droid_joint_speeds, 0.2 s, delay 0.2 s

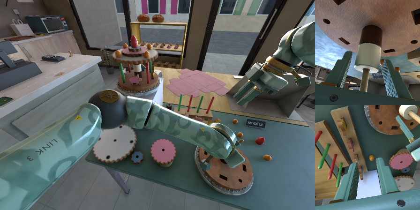R joints 94 61 -65 96 144 -120 -1, 503 -312 273, 6 32 -95, -98 19 0, 30. L joints 97 -19 -108 83 73 -47 60, 376 -286 104, 20 -60 -77, 95 32 0, 50. Torso joints 294. Base. Head 0 41. Camera 168 0 537, 75 0 -66, 0 -100 0

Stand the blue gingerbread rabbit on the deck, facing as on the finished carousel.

[0.00, 0.00, 0.00, 0.00, 0.00, 0.00, 0.00, 0.73, 0.17, 0.21, 0.10, 0.39, 0.01, -0.15, 0.22, 0.54, 0.000, 0.000, 0.000, 0.00, 0.00, 0.00]
